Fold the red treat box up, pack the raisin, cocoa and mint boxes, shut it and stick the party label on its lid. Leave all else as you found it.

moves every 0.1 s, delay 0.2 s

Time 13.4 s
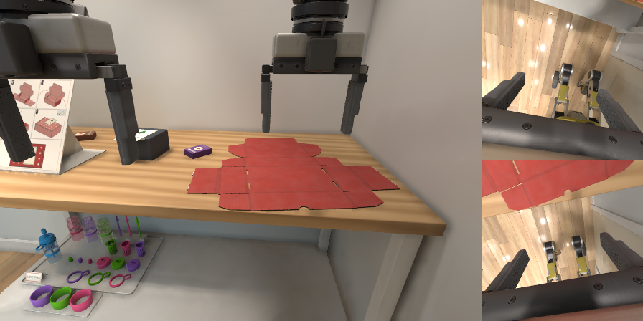C523 R521525336500600500600500494110e559484276 L452524307500600500600500494110e397486263 E504523

hold
R500499500 L500499500
R500495500e500495500 L500495500e500495500
R500490500e500489500 L500490500e500489500
R500485500e500484500 L500485500e500484500
R500481500e500481500 L500481500e500481500
R500477500e500479500 L500477500e501479500
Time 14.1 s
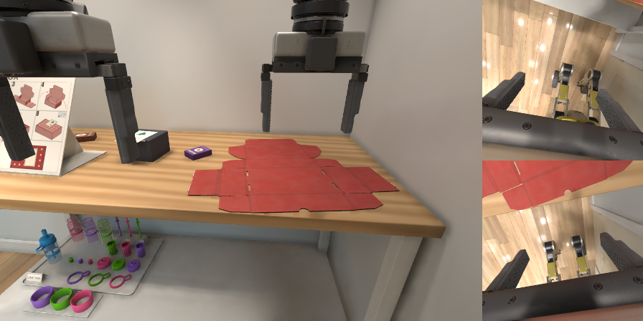C523 R521524336500600500600500494110e559483276 L452524307500600500600500494110e397485263 E504523

R500473500e498479500 L500473500e501478500
R500476500e499479500 L500476500e501479500
R499480500e500479500 L500480500e500479500
R500479500e500479500 L500479500e500479500
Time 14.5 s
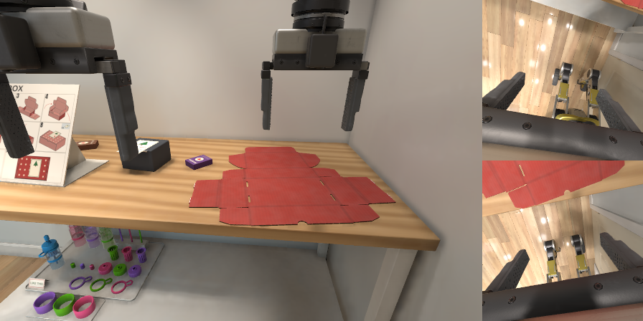C523 R521523336500600500600500494110e558483276 L452522307500600500600500494110e398485263 E504523

R500478500e500479500 L500478500e500479500
R500480500e500479500 L500480500e500479500
R500481500e500479500 L500480500e500479500
R500479500e500479500 L500479500e500479500
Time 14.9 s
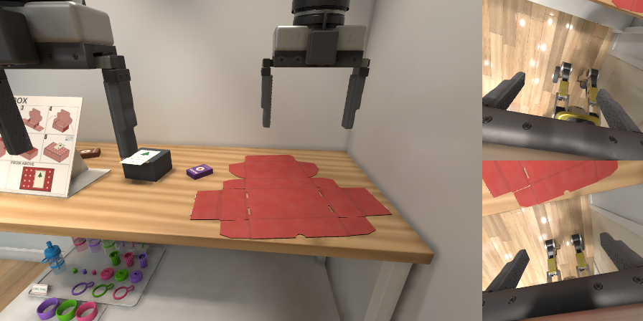C523 R521522336500600500600500494110e558484276 L452522307500600500600500494110e398486263 E504523

R500479500e500479500 L500480500e500479500
R500479500e500479500 L500480500e500479500
R500479500e500479500 L500479500e500479500
R500479500e500479500 L500478500e500479500
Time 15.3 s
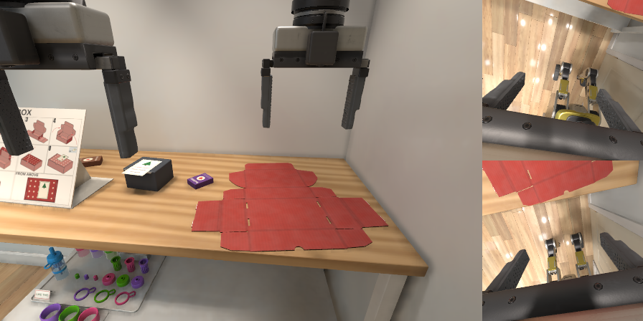C523 R521523336500600500600500494110e558483276 L452522307500600500600500494110e398485263 E504523

R500479500e500480500 L500479500e500479500
R500480500e500480500 L500480500e500480500
R500481500e500480500 L500481500e500480500
R500481500e500480500 L500480500e500480500
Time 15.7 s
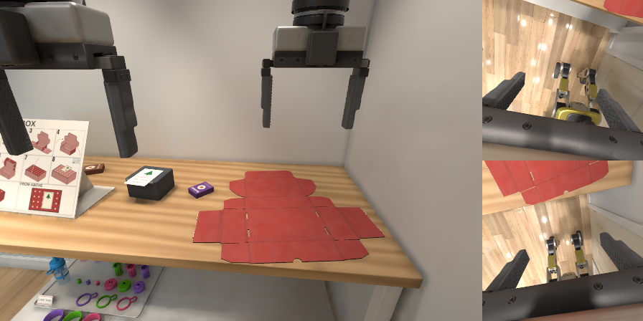C523 R521522336500600500600500494110e558483276 L452522307500600500600500494110e398485263 E504523

R500480500e500480500 L500480500e500480500
R500480500e500480500 L500480500e500480500
R500481500e500480500 L500481500e499480500
R500482500e501480500 L500482500e499481500
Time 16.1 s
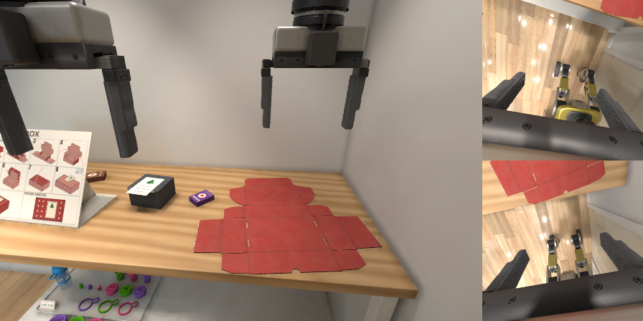C523 R521523336500600500600500494110e558483276 L452522307500600500600500494110e398485263 E504523

R500485500e502480500 L500485500e498482501
R500489500e502484500 L500490500e498485500
Re501492500 L500495500e499492500
R500499500
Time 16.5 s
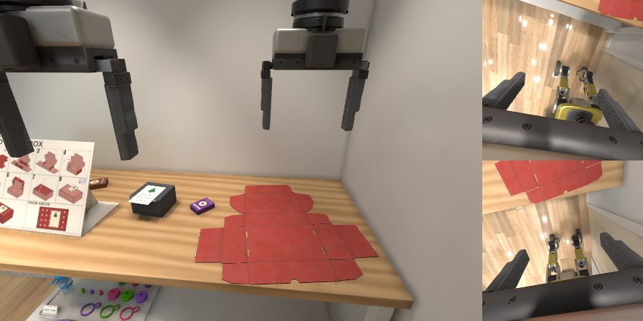C523 R521524336500600500600500494110e559484276 L452523307500600500600500494110e398486263 E504523

hold
hold
hold
E497510
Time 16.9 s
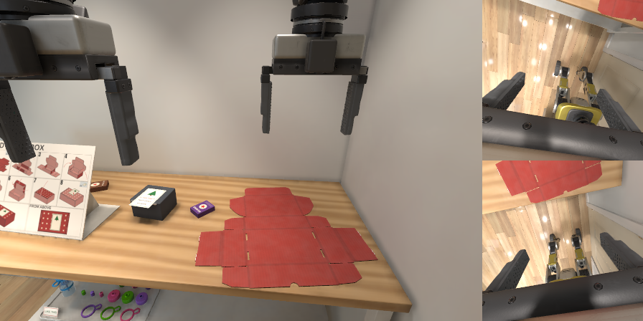C523 R521525336500600500600500494110e559484276 L452524307500600500600500494110e397487263 E504523

E490535
E481565
E474587
E474587
E480566
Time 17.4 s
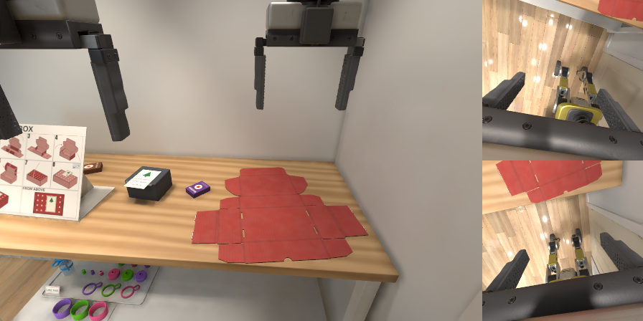C530 R517522337500600500600500498110e557481279 L449521306500600500600500497110e396484260 E502530

hold
hold
hold
hold
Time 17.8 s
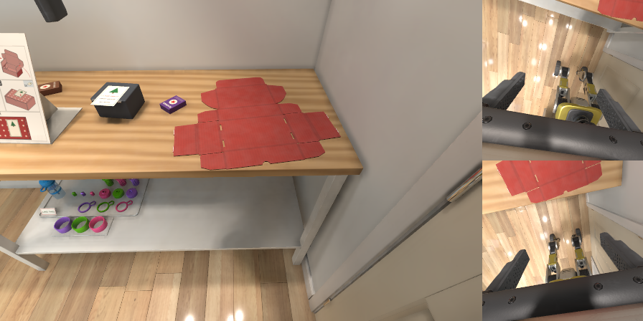C548 R506515342500600500600500508110e552474288 L442514304500600500600500507110e393477253 E496548

hold
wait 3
L501502502501501500500
L501504506502503500500
L502507510503505499500
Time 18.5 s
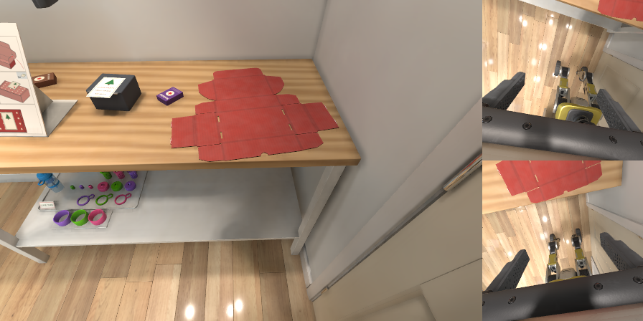C549 R506515342500600500600500508110e552474288 L441514304500600500600500507110e393477253 E496549

L502509514504507499500
L503512518505508499500
L505514521506510498500
L506517524508513498500
